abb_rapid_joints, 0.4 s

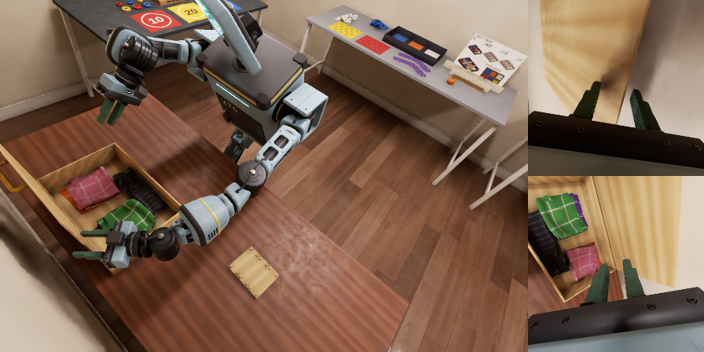R joints 131 21 -72 92 65 -99 -25, 604 -79 404, 64 -1 -77, 77 0 64, 22. L joints 108 13 -81 23 -16 39 -86, 834 123 246, 66 -74 -13, 74 67 -5, 46. Torso joints 404. Base. Camera 868 588 1005, -57 -29 -76, -63 75 19
T_ROB_R: MoveAbsJ [130.5,20.5,-71.7,91.5,65.1,-99.2,-25.1], vmax, fine, tool0;
T_ROB_R: g_MoveTo 22.1;
T_ROB_L: MoveAbsJ [107.8,13.2,-80.6,23.1,-15.8,38.7,-86.2], vmax, fine, tool0;
T_ROB_L: g_MoveTo 46.0;
Set_torso [404.0];
Set_base [0.0,0.0,0.0];

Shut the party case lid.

T_ROB_L: MoveAbsJ [107.7,13.1,-80.7,23.9,-16.0,37.8,-85.9], vmax, fine, tool0;
Set_base [0.0,0.1,0.0];
